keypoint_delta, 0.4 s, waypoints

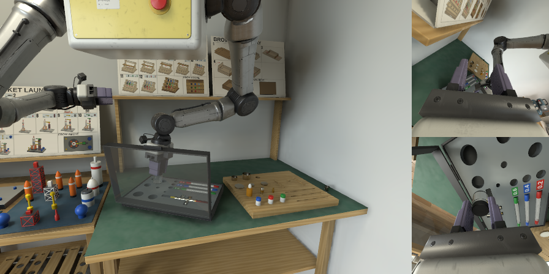R -170 289 718, -12 99 -5, 44 10 89, 31. L -386 32 848, 91 0 40, 35 -50 -79, 47. Base. Camera 422, 0 22 98, 100 -2 0

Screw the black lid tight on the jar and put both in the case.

R467531486538507518515497507 L500500500 B500500500
